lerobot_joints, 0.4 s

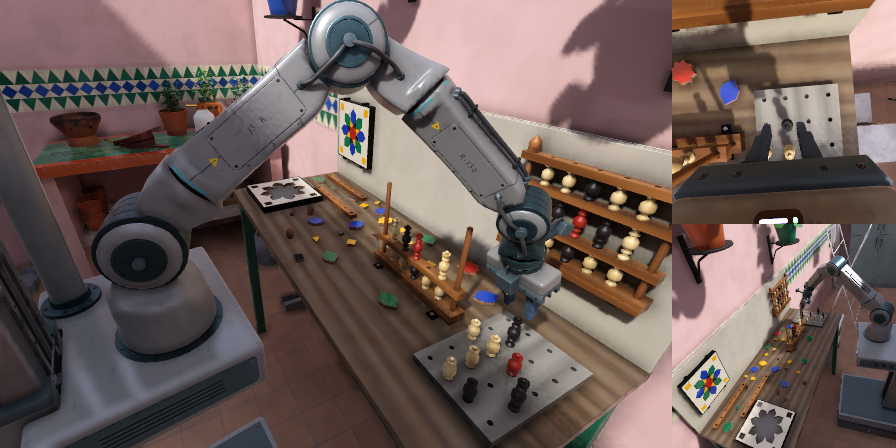R joints 16 45 -20 92 42 33 -56, 619 -291 120, 33 -4 -94, -11 -99 0, 35. Torso joints 557. Base. Camera 48 -505 564, 50 73 -48, 83 -56 1
{"j1.pos": 16.5, "j2.pos": 45.3, "j3.pos": -20.0, "j4.pos": 92.2, "j5.pos": 42.2, "j6.pos": 32.5, "j7.pos": -56.0, "grip.pos": 32, "t1.pos": 556.8, "forward.pos": 0.0, "left.pos": 0.0, "turn_left.pos": 0.0}

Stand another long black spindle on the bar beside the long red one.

{"j1.pos": 17.4, "j2.pos": 46.5, "j3.pos": -19.2, "j4.pos": 91.2, "j5.pos": 42.7, "j6.pos": 31.9, "j7.pos": -56.7, "grip.pos": 32, "t1.pos": 556.9, "forward.pos": 0.0, "left.pos": 0.0, "turn_left.pos": 0.0}
